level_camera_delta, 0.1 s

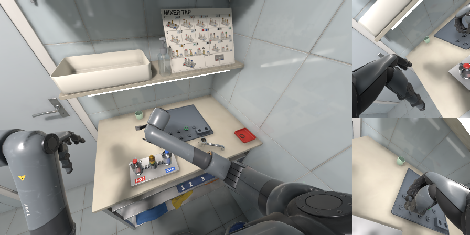R -104 530 465, -1 100 3, -20 -3 98, 21, tips 16 27 123, 25 64 125, 6 65 124, -13 42 57. L -368 410 249, 0 100 0, 26 0 -96, 96, tips 17 13 122, 29 -106 123, 6 -107 125, -18 -107 121. Base. Camera 682, 0 68 73, 100 0 0

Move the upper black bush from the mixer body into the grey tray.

R505535540501519500485t502515496i499493497m500494498r500500500 L500500500 B500500500
